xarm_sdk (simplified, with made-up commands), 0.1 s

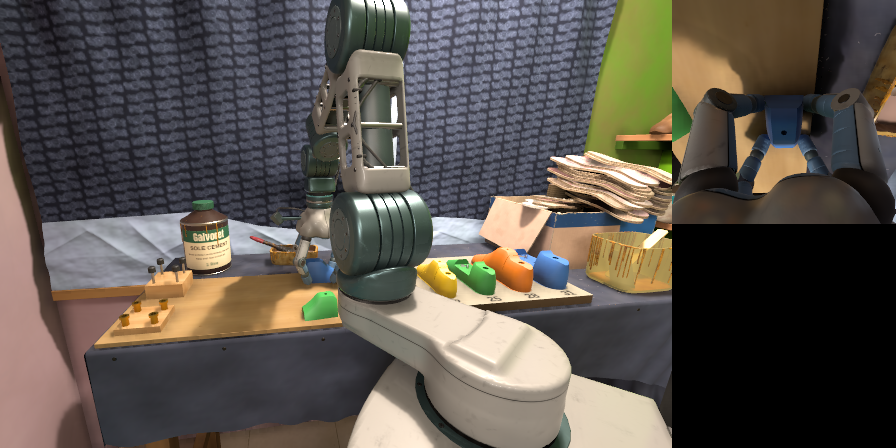R 445 -223 26, 0 0 -100, -9 -100 0, 66, tips 0 -43 157, 43 0 157, 0 41 157, -41 0 157. Base. Camera 55 339 324, 51 -82 -25, -85 -53 1
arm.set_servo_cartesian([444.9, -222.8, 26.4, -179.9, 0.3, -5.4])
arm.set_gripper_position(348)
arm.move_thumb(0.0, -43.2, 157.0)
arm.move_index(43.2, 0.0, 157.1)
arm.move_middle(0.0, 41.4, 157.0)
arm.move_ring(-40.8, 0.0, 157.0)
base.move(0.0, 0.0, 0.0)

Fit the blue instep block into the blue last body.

arm.set_servo_cartesian([444.8, -222.8, 26.3, -179.9, 0.3, -5.4])
arm.set_gripper_position(268)
arm.move_thumb(0.0, -30.2, 152.8)
arm.move_index(22.1, 0.0, 150.5)
arm.move_middle(0.0, 20.2, 149.6)
arm.move_ring(-20.7, 0.0, 149.7)
base.move(0.2, 0.0, 0.0)
